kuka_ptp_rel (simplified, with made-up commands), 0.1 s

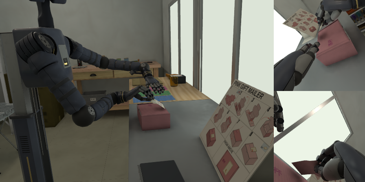R joints 30 7 -76 89 -69 -88 78, 549 5 140, 82 -34 -46, 50 4 87, 0, tips 15 43 123, 21 54 125, 4 53 125, -12 48 121, -28 51 109. L joints 52 50 -61 78 111 -56 -65, 573 226 97, 6 -20 -98, -31 93 -21, 30, tips 56 -104 75, 27 -143 96, 4 -154 102, -18 -145 98, -40 -123 85. Torso joints 738. Base. Camera 444 -1100 442, 3 97 -22, 100 -4 -6

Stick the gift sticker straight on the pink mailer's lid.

R: PTP_REL {A1 -0.57, A2 0.01, A3 -0.33, A4 -0.41, A5 -0.55, A6 -0.18, A7 0.63}
L: PTP_REL {A1 -0.02, A2 -0.02, A3 0.03, A4 -0.10, A5 0.06, A6 -0.04, A7 -0.10}
L: GRIP(30.2)
